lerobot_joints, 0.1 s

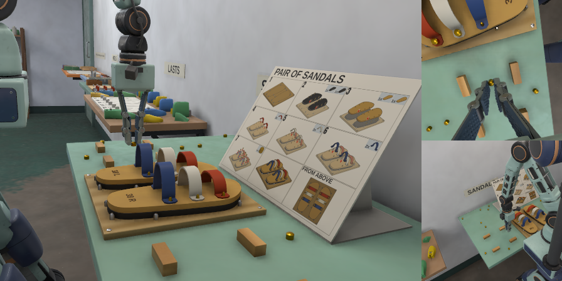R joints -26 27 -7 137 11 16 99, 334 109 67, 1 0 -100, -100 1 -1, 12. Torso joints 398. Base. Camera 122 -788 283, 42 88 -23, 91 -42 5
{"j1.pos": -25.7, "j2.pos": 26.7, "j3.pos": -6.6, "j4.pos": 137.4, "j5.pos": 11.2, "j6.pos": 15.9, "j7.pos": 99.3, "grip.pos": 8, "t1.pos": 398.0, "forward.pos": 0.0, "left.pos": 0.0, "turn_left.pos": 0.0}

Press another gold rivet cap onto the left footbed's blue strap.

{"j1.pos": -17.6, "j2.pos": 23.3, "j3.pos": -7.2, "j4.pos": 140.9, "j5.pos": 9.6, "j6.pos": 16.1, "j7.pos": 92.1, "grip.pos": 0, "t1.pos": 398.0, "forward.pos": 0.0, "left.pos": 0.0, "turn_left.pos": 0.0}
